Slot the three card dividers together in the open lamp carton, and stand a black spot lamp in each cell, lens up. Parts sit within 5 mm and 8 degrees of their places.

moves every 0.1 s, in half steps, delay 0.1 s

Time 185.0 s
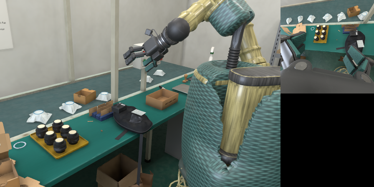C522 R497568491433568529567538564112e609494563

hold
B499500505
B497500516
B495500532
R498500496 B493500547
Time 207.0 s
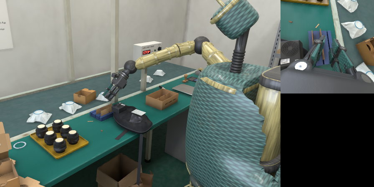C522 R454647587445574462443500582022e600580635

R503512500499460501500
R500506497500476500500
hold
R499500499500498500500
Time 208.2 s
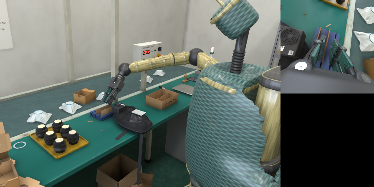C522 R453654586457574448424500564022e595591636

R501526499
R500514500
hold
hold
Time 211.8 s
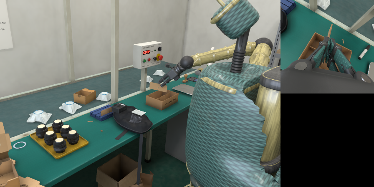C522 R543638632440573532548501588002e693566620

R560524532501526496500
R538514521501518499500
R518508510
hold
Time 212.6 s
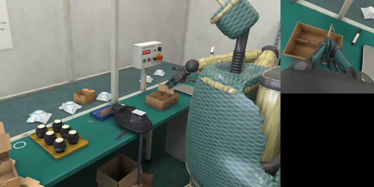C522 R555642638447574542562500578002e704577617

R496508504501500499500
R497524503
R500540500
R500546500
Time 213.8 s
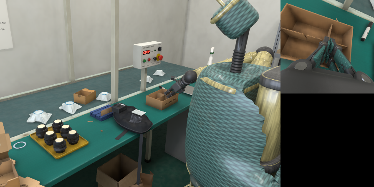C522 R555660639447573542562500578002e699580620

hold
R500500500499500499516
hold
hold
hold
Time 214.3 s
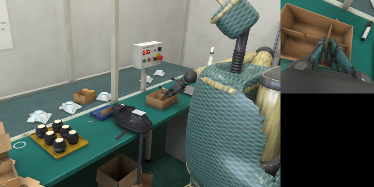C522 R555660639447574542562500578022e699580620

hold
hold
R499478499e507502495
R499452499
R494430495
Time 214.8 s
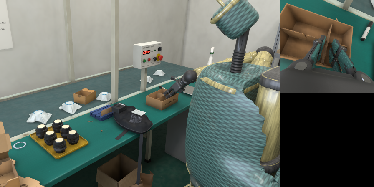C522 R555657639447574542562500578022e701579619

R482422490500496500500
R455442476500482500500
R431464463500470500500
R418478453500466500500
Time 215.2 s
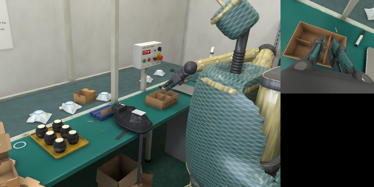C522 R550644636445574539557500582022e699573619

R417480449500464500500
R415480448500464500500
R415482451500464500500
R414486449499464501500e419456516
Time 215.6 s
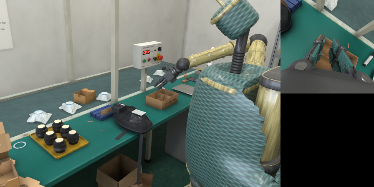C522 R530639624437574521531499595022e678556624

R412488448500464503500
R415492448500462503500
R415494448499462501500
R414496449499464501500
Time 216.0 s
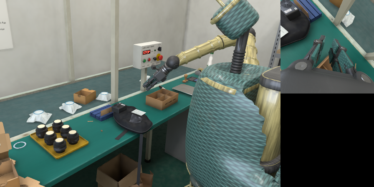C522 R511637612433574503504500600022e657547626

R414500449500464500500e415512523
R417502449500464500500
R415502448499464501500
R414500447499464501500
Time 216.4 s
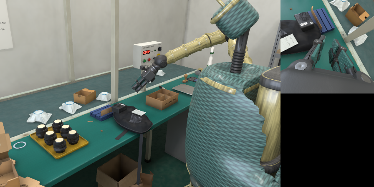C522 R493637601435575485477500597022e638552631

R415500448499464501500
R418502451499464501500
R421506453499464501500
R430512458500464503500
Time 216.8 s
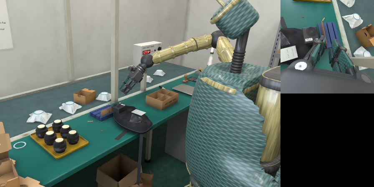C522 R477637591441575469454500589022e624561634

R440520462500464503500
R450534469499466501500
R459546474499470501500
R474544484499478501500
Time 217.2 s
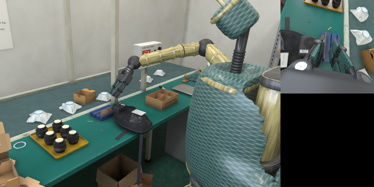C522 R462642582452574453430500571022e604580636

R490534493500486500500
R500518497500492500500
hold
hold
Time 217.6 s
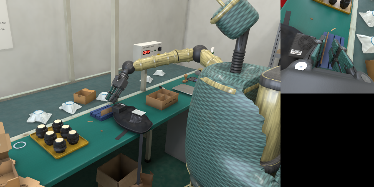C522 R460649580457574448423500564022e600585636

hold
R504516504500502500491
R507530507
R506536505
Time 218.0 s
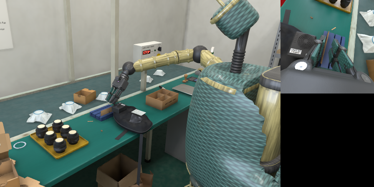C522 R460651581457574448424500565016e601586637

R503534503
R500532500
R500526500
R501514499
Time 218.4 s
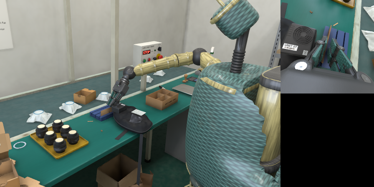C522 R461659581457574448424500565013e601590637

hold
R500500500
R500500500500500500487
hold
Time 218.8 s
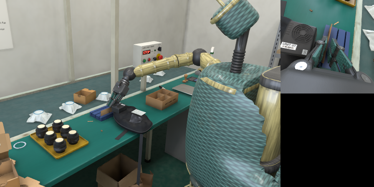C522 R461659581457574448424500565007e601591637

hold
hold
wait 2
R499476499e500478497
R499448499e501462496
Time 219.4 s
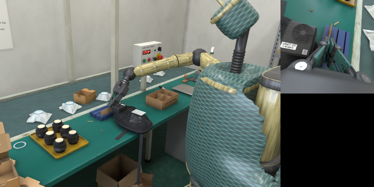C522 R461659581456574448424500565002e601591637

R500422500e508460497
R501408501500502500500
R509406505500514500500
R520414510500528500500
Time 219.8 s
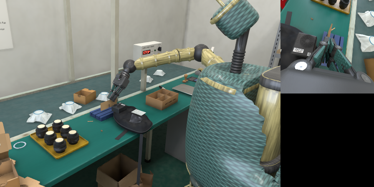C522 R461644582456574449424500565002e603582636

R542434519500538500500
R561460531500542500500
R579482541500544500500
R589494545501544499500e601418478
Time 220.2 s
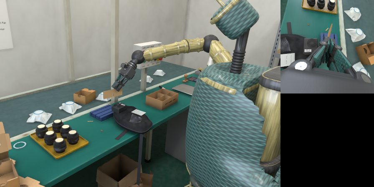C522 R470630586444574462444500583002e618565635

R595498547501544499500e599414468
R593498546501544499500
R595500547500544497500
R595500547500542497500
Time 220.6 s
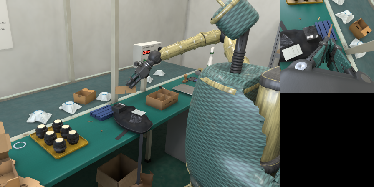C522 R493629598433573486479500598002e645544627

R596500549500544497500e582458463
R595502550501544496500e586486473
R595506550503544497500e588512482
R593512549501546499500e587532490
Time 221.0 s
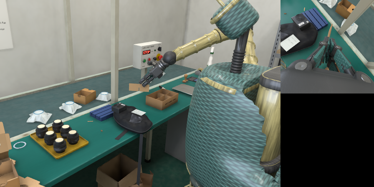C522 R514629609433574508512501599002e665541621

R592520547501546499500e582546496
R587530546500546497500e571552499
R582540544500544497500e558554501
R573544539503540497500e544550502
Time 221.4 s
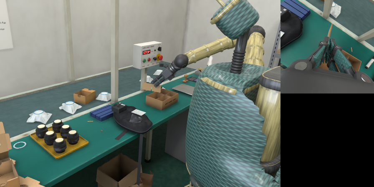C522 R532633618438574527541501591002e679550620

R555538528503532497500e524538503
R535526518501522496500
R515514511500512497500
R504506504501504499500
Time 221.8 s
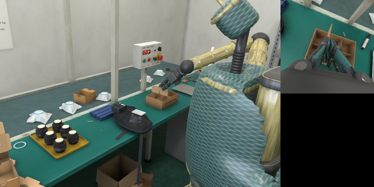C522 R544641624446574541561501579002e687559621

hold
hold
R499502501
R499510501
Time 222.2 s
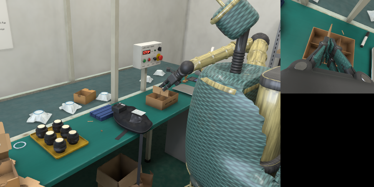C522 R545642625447574542562500578002e687559621

R500526500
R499540499
R499546499
R500546500
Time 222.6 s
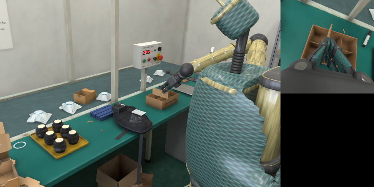C522 R544649625447574542562500578002e684562623

R500540500
R501536499
R501532499
R499526499
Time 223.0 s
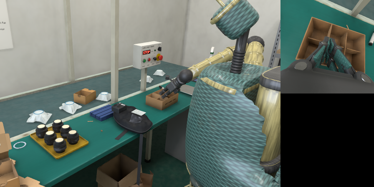C522 R545657625447574542562500578002e682565625

R499516499
hold
hold
hold
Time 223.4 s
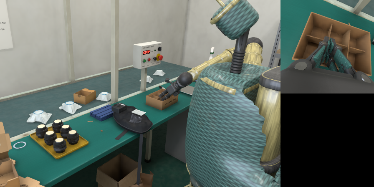C522 R544660625447574542562500578002e681567626

R500500500500500497516
hold
hold
hold
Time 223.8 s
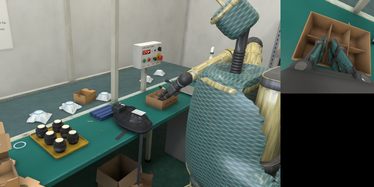C522 R545660625448574542562499578023e681566626

hold
hold
R499476499
R497450497500500500540
R492428490
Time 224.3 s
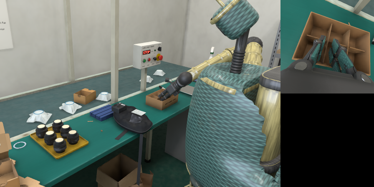C522 R544659625448574542562499578022e681565626

R481422483500498500500
R457436461500494500500
R437460441500490500500
R428474430499488499500
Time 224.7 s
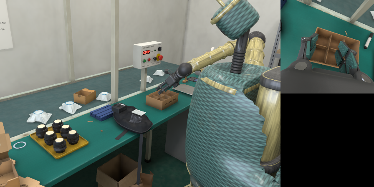C522 R538642619446574540560500580062e674552623

R428476427499486499500
R427480426500486500500
R425486428500488500500
R425492428499488499500
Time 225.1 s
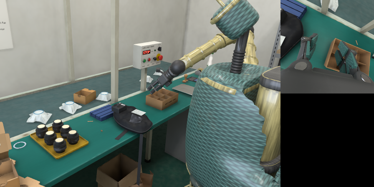C522 R522638603444575535552499586062e652541624

R425494428497486500500
R425496428499486501500
R425498428500486500500
R427500426499488499500
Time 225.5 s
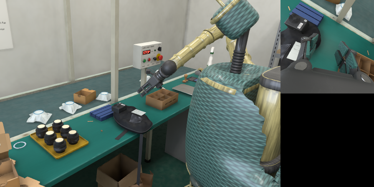C522 R508637588441575530545499590062e634535622

R425498425497488500500
R425498428500486500500
R425500428500486500500
R425500425500488500500
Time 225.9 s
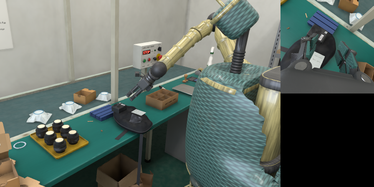C522 R490637570440576523535499594062e606531616

R424500426500488500500
R425498428497486500500
R427498426497486500500
R427500429500488500500
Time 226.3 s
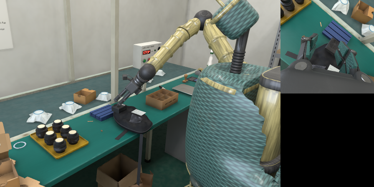C522 R475637555439577517527500596062e590530610

R427500429500488500500
R425502428500486500500
R427504426500486500500
R427508429500488500500
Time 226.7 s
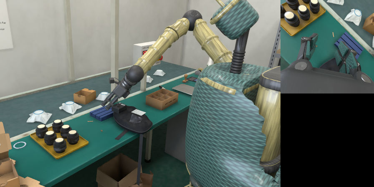C522 R457638537438578511517499599062e568530598

R427510429499488501500
R427514429499486501500
R428518430500486500500
R427520429500488500500
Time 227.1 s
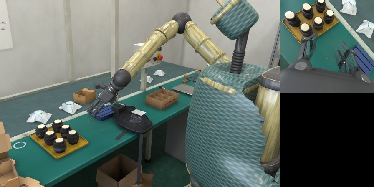C522 R441641521438578505507500600062e551535587

R428520430500488500500
R433520434500488500500
R437518441500488500500
R454512456500492500500
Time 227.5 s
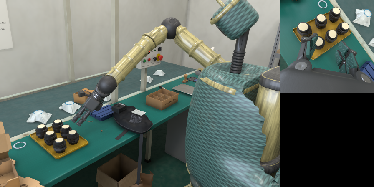C522 R428645507439579500499500600062e540540579

R469508472499494501500
R484502488
hold
hold
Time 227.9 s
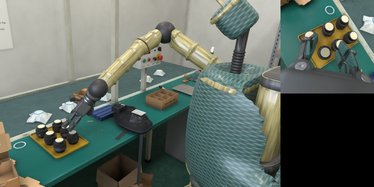C522 R420647499439579496494500600062e534545574

hold
hold
R500520506
R500538508
R499542507
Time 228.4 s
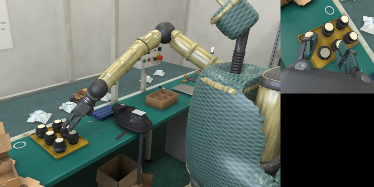C522 R420648500438579496494500600062e533546574

R499534504
R500518500
hold
hold
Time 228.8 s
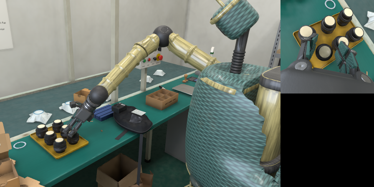C522 R420656501438579496494500600062e531550575

R501500499500500500470
hold
R500500500
hold
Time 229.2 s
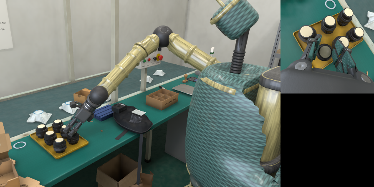C522 R420656500438579496494500600042e531550575

hold
hold
R500474500
R500448500
R503422503
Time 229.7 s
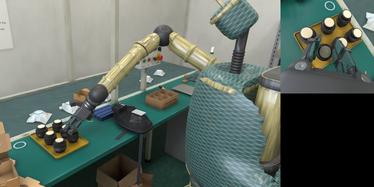C522 R420652501438579496494500600042e532549575

R507410507
R528420525
R549442547
R564458566
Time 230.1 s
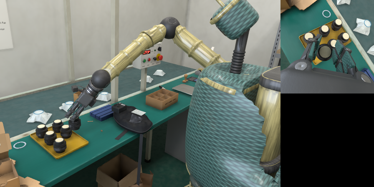C522 R426634506438578497494500600042e544537580

R572472573
R573478574501498499500
R575480572
R576480574
